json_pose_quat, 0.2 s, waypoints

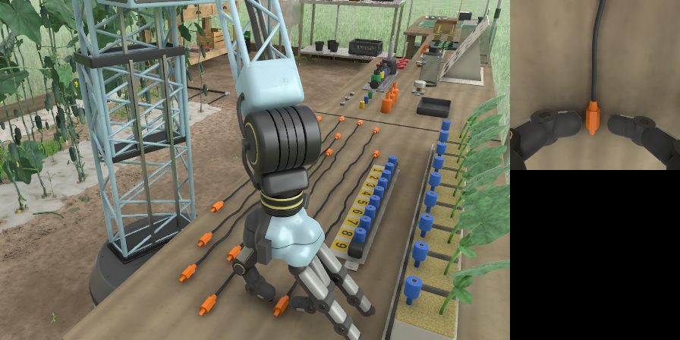R 867 -261 15, 5 2 -100, 94 34 5, 26, tips 0 -26 158, 30 124 158, 0 23 160, -30 124 158. Base. Camera 1194 -622 495, -66 60 -45, 67 74 1
{"arm": {"position": [0.867, -0.261, 0.015], "rotation": [0.015, 0.575, 0.818, 0.022], "gripper": 0.026, "thumb": [0.000, -0.026, 0.158], "index": [0.030, 0.124, 0.158], "middle": [0.000, 0.023, 0.160], "ring": [-0.030, 0.124, 0.158]}, "base": [0.000, 0.000, 0.000]}

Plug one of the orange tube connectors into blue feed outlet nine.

{"arm": {"position": [0.867, -0.261, 0.008], "rotation": [0.016, 0.575, 0.818, 0.023], "gripper": 0.018, "thumb": [0.000, -0.022, 0.158], "index": [0.030, 0.125, 0.157], "middle": [0.000, 0.019, 0.160], "ring": [-0.030, 0.125, 0.157]}}
